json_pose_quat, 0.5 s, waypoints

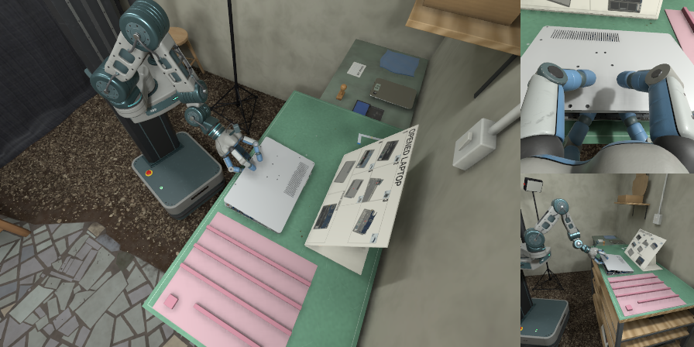R 656 107 59, 82 21 -54, -14 -83 -54, 49, tips 0 -34 157, 31 0 157, 0 34 157, -32 0 157. Base. Camera 1022 -218 797, -37 37 -85, 69 72 2
{"arm": {"position": [0.656, 0.107, 0.059], "rotation": [0.221, -0.855, 0.191, -0.428], "gripper": 0.049, "thumb": [0.000, -0.034, 0.157], "index": [0.031, 0.000, 0.157], "middle": [0.000, 0.034, 0.157], "ring": [-0.032, 0.000, 0.157]}, "base": [0.000, 0.000, 0.000]}

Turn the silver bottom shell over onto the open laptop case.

{"arm": {"position": [0.656, 0.110, 0.051], "rotation": [0.178, -0.898, 0.206, -0.346], "gripper": 0.048, "thumb": [0.000, -0.032, 0.158], "middle": [0.000, 0.035, 0.156], "ring": [-0.031, 0.000, 0.157]}, "base": [0.000, 0.000, 0.001]}
